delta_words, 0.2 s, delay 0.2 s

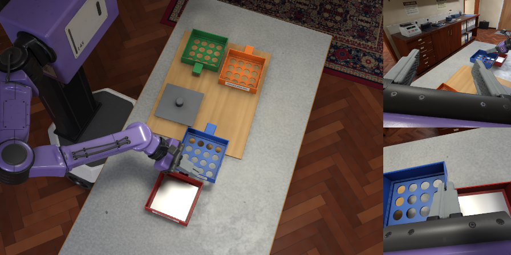R 41 1199 448, 77 57 -28, -34 -1 -94, 2. L 132 956 982, 38 7 -92, -90 28 -34, 94. Base. Camera 2101, 3 89 45, 100 -3 0

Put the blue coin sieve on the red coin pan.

R left 61 near 86 cw 2 close 2 L right 0 tipaway 0 B500500500
